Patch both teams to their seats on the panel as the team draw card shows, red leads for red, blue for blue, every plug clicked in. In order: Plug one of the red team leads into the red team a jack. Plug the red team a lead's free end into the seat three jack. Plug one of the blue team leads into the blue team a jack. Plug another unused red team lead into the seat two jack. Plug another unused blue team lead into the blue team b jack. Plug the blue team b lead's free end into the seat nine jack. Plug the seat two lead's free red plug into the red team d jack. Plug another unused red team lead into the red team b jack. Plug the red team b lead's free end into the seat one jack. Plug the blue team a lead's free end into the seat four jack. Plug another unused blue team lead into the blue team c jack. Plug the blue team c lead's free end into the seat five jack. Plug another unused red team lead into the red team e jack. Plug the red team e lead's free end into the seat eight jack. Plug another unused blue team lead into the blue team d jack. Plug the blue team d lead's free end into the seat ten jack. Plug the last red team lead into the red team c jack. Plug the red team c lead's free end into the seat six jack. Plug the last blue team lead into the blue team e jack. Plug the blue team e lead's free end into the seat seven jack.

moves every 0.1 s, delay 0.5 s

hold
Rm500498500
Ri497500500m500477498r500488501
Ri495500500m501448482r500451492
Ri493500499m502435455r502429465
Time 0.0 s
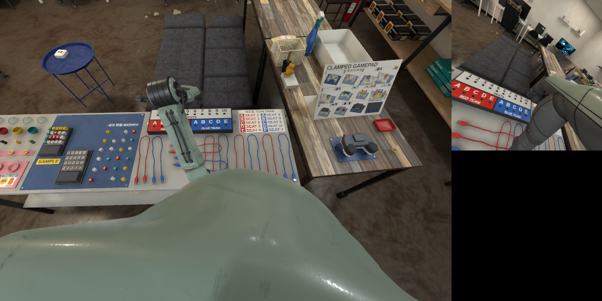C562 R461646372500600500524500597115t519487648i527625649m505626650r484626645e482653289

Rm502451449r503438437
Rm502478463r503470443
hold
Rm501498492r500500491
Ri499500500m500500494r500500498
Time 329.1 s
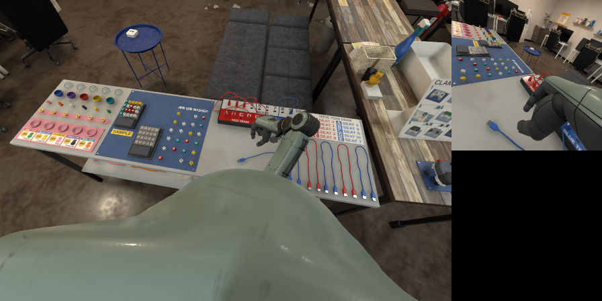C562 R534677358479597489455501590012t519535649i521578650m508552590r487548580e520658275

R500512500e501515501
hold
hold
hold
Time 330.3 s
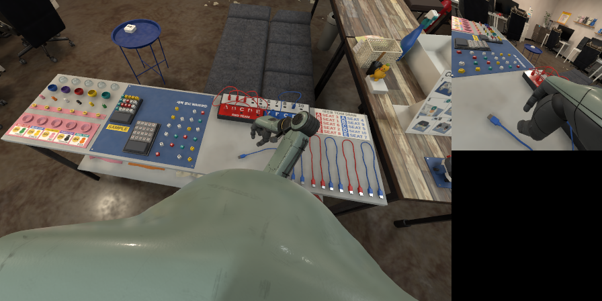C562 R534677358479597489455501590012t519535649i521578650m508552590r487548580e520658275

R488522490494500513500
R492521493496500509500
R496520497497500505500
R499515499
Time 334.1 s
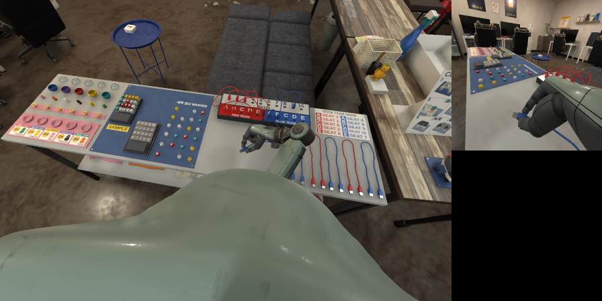C562 R523681353455587481450493586002t520540649i522569650m508554576r487551568e520659273

R508488542519489490500t501515495i502486495m500500499
R508491542519489491500i503484495
R508494544519489490500
R509497546518489490500t502515496
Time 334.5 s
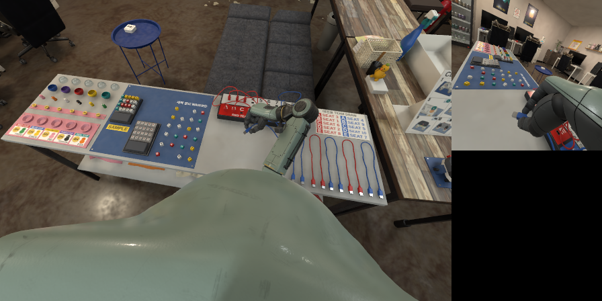C562 R527670372470595497434481573002t521540649i522569650m508554576r487551568e526652287

R510500546518489491500
R509504544516491492500
R509508540514493493500
R508512532511494494500
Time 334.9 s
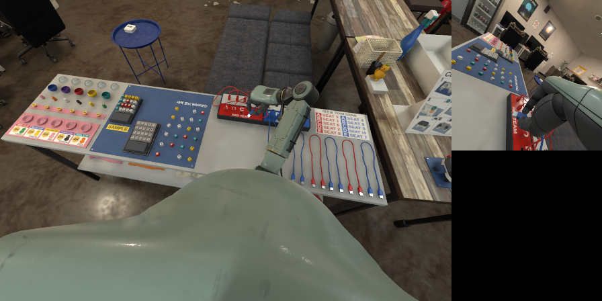C562 R531664392483596521419474553002t521541649i522569650m508554576r487552567e529646298

R505515523508496495500
R503518512506498497500
R501518503504499498500
R500511499t502514496i502485495
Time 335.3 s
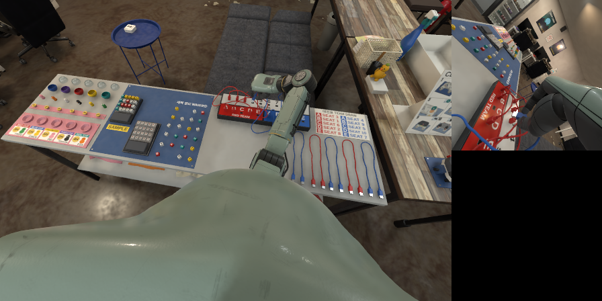C562 R535664414490590543409475532002t521540649i522568651m508554576r487552567e533636309

Rt502510497i501490496
Rt501507498i500492497
Rm500500501r500499501
hold
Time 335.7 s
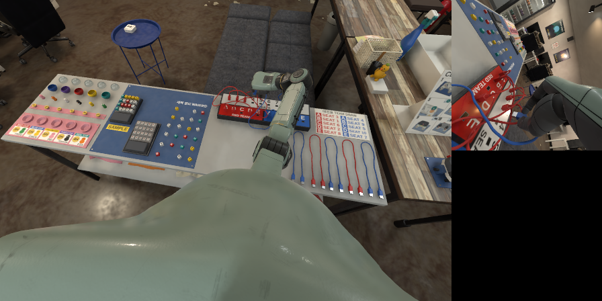C562 R538670425493584553405478522002t521540649i522568651m508554576r487552567e535630315

Rm500500502
R501500502499499500500t501509498i502491497
R502498508497497500500i502490497m500499500
R502498511496497500500m500500499
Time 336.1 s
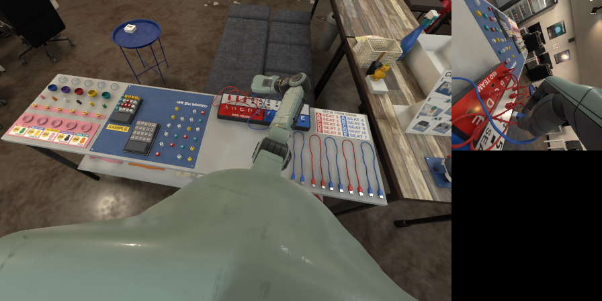C562 R538672425494584555405479521002t522540649i522569651m508554576r487552567e535631314

R502504508t500511497i501489496r500501499
R501511504t500510497i501490497
R500515500500500499500m500500499
R498518496t498510497
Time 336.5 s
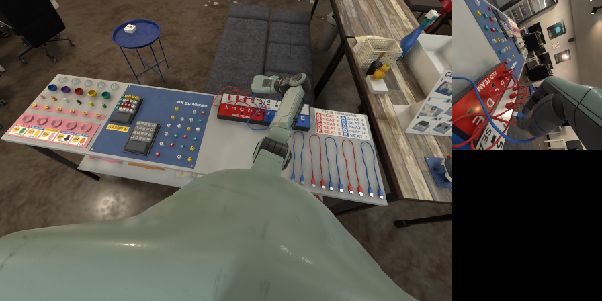C562 R538672425493584554405479521003t522540649i522569651m508554577r487551568e535630315

R498517494
R498513495
R499508497
R500505499
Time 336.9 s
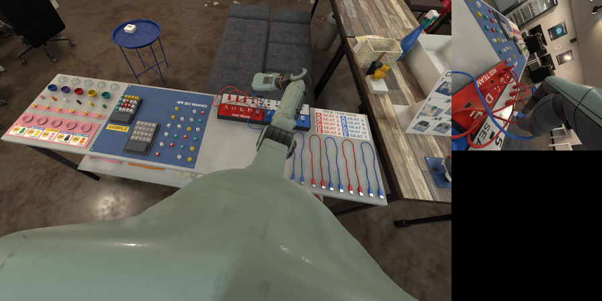C562 R539674429492586551404479519002t522540649i522568650m508554576r487552567e537622321

R502503501
R503501503
R504501503501500499500
R503501501503499496500
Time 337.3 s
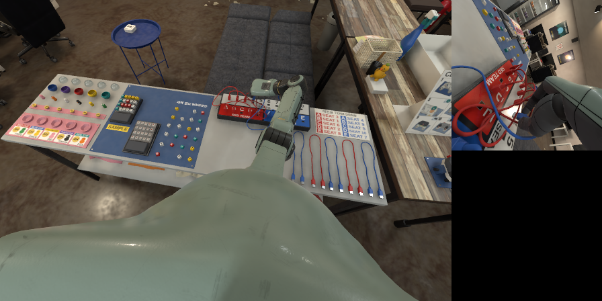C562 R538681427492586551404480519002t520540649i521569651m508554576r487552567e536624320

R499502498506497492500
R496503496509495488500t500512497i502487496
R496504495512494488500t500514496i502485495
R496505494514494490500t500515495i503483494
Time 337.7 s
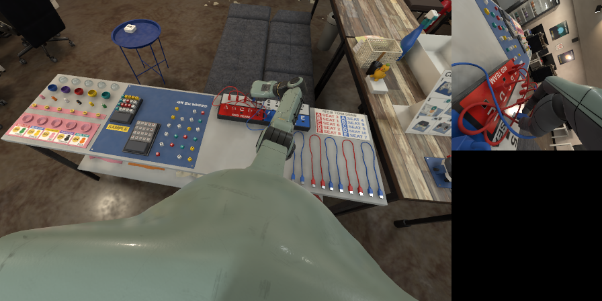C562 R539683427492586551404480519002t520541649i521569651m508554576r487552567e537623321

R496506493512497492500t501517494i504481493
R496507493509501494500t501519494i504479492
R495509494506508496500
R495509496503513498500
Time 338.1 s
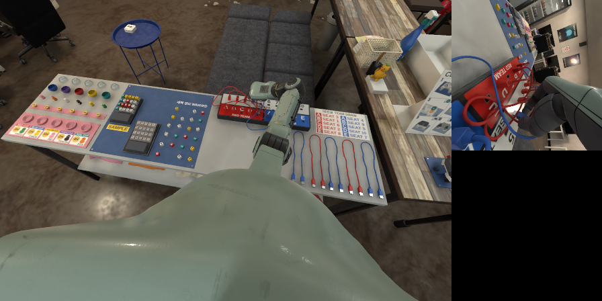C562 R538683427499582558401490513002t521541649i521569651m508554576r487552567e534629317

R496507498497514500500
R499505501493512502500
R501503501493504502500
R504504500495497501500
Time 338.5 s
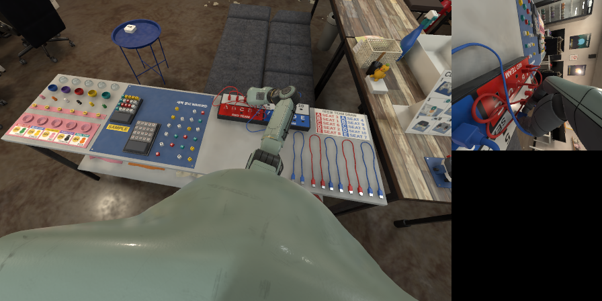C562 R537684425508569572401501510000t520543648i522570651m508554576r487552567e527642305

R505504499497495500500
R506504498498496500500
hold
R503504499499499500500
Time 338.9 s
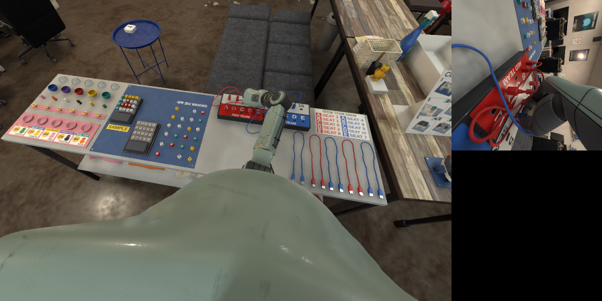C562 R536685424520572567404501528000t517543648i522570651m508554576r487552567e524645302

hold
hold
R500506499t503522492i504473489m500500501
R498507500499500500500t505534484i507461480r500499501
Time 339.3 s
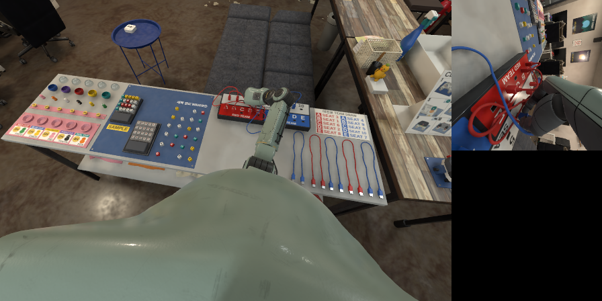C562 R537685424516574566402501522000t518543648i522571651m508554576r487552567e526643305

R498508500499500501500t507541479i509454474
R499509499t508542479
R501511499499500501500
R501513499499500502500m500500499r500501499
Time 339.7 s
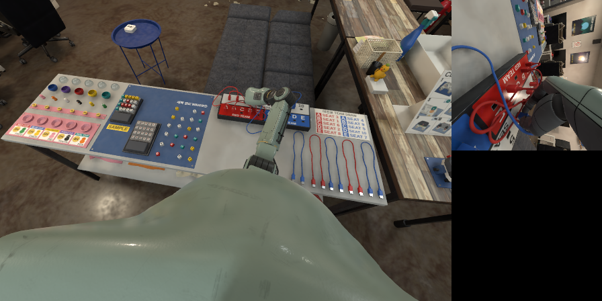C562 R537685424515574566402501521000t518543648i522571651m508554576r487552567e526642305

R501516499499500503500
R501519499
R501521499498500502500
R500521500498499502500
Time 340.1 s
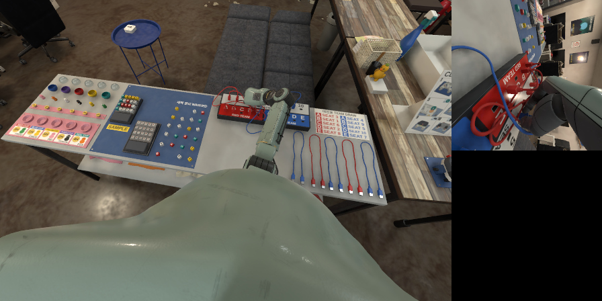C562 R536685424514574566402500521000t516545648i521571651m508554576r487551568e526642305

R500520500
hold
hold
hold
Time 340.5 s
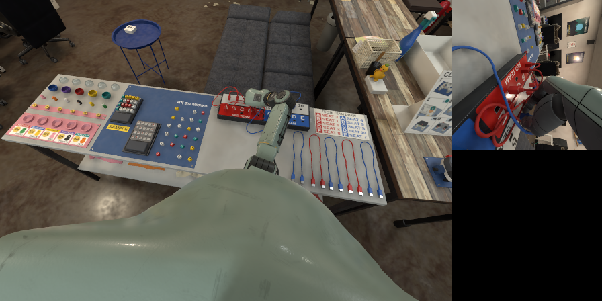C562 R537686425512573568402496522000t513547647i521571651m508554576r487552567e527643305

R501515500
hold
hold
hold
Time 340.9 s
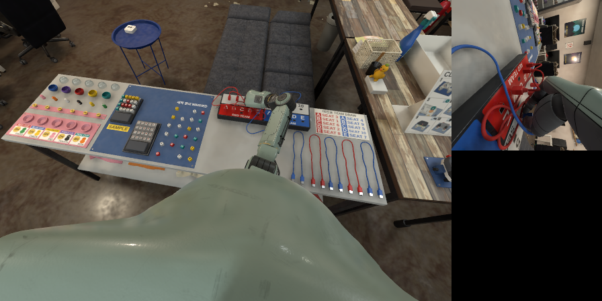C562 R537688425510573568402494521000t512546647i521571651m508554576r487552567e527642305

hold
hold
hold
R500515500
hold
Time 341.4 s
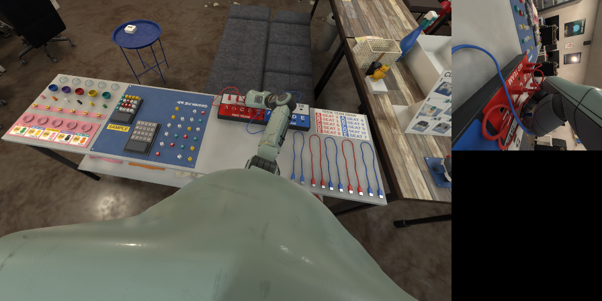C562 R537688424510573568402493521000t513546647i521571651m508554576r487552567e527642305

hold
R500511500t512539480i510453474
R500508500t511533485i508459480m500500502r500499502
R500504500499500499500t509515495i504479492m500500505r500498506
R500502500501500498500t507496501i500499498m500500508r500497510
R501502500505499496500t506491502i499505499m500499511r500499508
R501501500509499495500t507491502r500499506
R500495501511499495500t506492501i499505499m500499505r500499504
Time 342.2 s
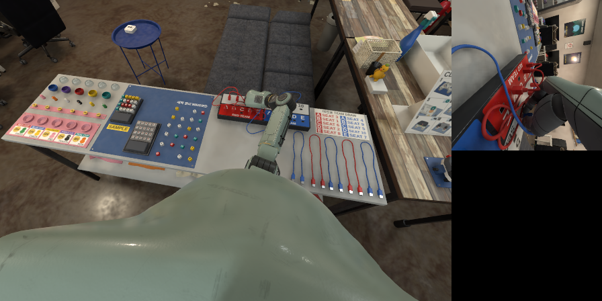C562 R537688424510573568402493521000t513546647i521571651m508554576r487552567e527642305

R500490501511499495500t505493501i499503500m499500502
R501486501508499496500i499503500
R499486501504499498500
R499491501i500501500m500500501
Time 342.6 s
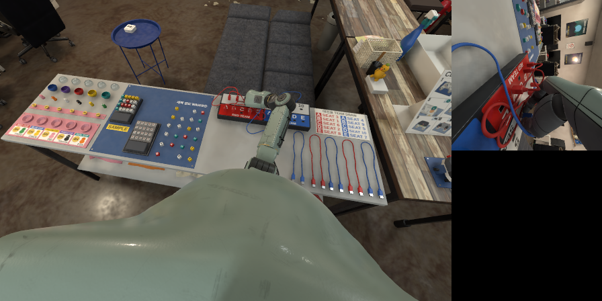C562 R537687424512570570402496520002t515542648i521572650m508553584r487549576e526644303

Rt499501500i500499500
R500500501t497503500
hold
Ri500499500
